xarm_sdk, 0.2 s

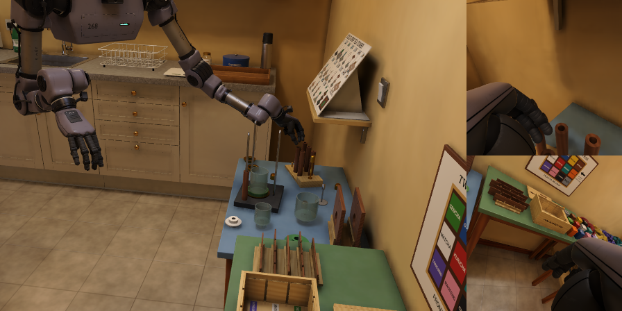R 346 -284 320, 2 -5 -100, 100 2 2, 96, tips 15 -12 123, 26 105 124, 5 106 125, -16 106 122, -40 102 103. L 490 632 168, 48 7 -88, 14 -99 0, 34, tips 15 -22 124, 23 -71 125, 5 -71 125, -11 -40 66, -27 -38 59. Base. Camera 1297 -800 792, -58 71 -40, 76 65 5
right.set_servo_cartesian([346.1, -284.3, 319.9, 178.7, 2.9, 90.9])
right.set_gripper_position(850)
right.move_thumb(15.0, -12.1, 123.0)
right.move_index(25.9, 105.5, 124.4)
right.move_middle(5.0, 106.4, 125.3)
right.move_ring(-16.1, 106.2, 121.7)
right.move_little(-39.7, 102.1, 103.2)
left.set_servo_cartesian([490.1, 631.9, 168.2, -179.9, -28.7, 7.7])
left.set_gripper_position(300)
left.move_thumb(15.0, -22.4, 124.5)
left.move_index(22.7, -71.4, 125.3)
left.move_middle(5.0, -71.1, 125.4)
left.move_ring(-11.3, -39.9, 66.0)
left.move_little(-27.1, -37.8, 59.2)
base.move(0.0, 0.0, 0.0)

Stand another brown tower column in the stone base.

right.move_thumb(15.0, -12.0, 123.1)
right.move_index(25.9, 105.4, 124.4)
right.move_middle(5.0, 106.3, 125.3)
right.move_ring(-16.1, 106.2, 121.8)
right.move_little(-39.7, 102.0, 103.2)
left.set_servo_cartesian([488.8, 638.0, 148.7, -179.9, -28.6, 7.7])
left.set_gripper_position(298)
left.move_thumb(15.1, -22.8, 124.5)
left.move_index(22.5, -71.1, 125.3)
left.move_ring(-11.5, -40.5, 65.6)
left.move_little(-27.2, -37.9, 59.0)
base.move(0.1, -0.1, 0.0)
